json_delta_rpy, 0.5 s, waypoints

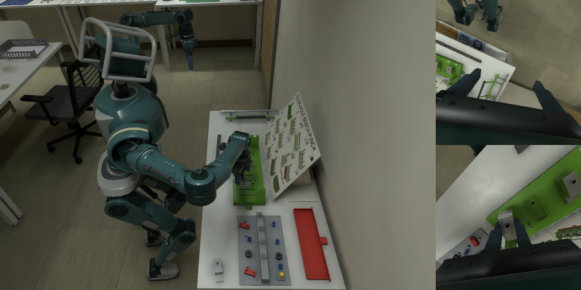R 416 -231 95, -1 0 -100, 60 80 0, 26. L 304 321 356, 0 0 -100, 0 100 0, 110. Base. Camera 217 -1004 1007, 11 73 -67, 98 -19 -4

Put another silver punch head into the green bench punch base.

{"right": {"position": {"x": 36.7, "y": 61.1, "z": -20.8}, "rotation": {"roll": 0.2, "pitch": -0.6, "yaw": 24.6}, "grip": 0.16}, "left": {"position": {"x": -0.2, "y": 0.2, "z": -0.1}, "rotation": {"roll": -0.1, "pitch": 0.0, "yaw": 0.0}}, "base": {"forward": -0.1, "left": -0.2, "turn_left": 0.0}}
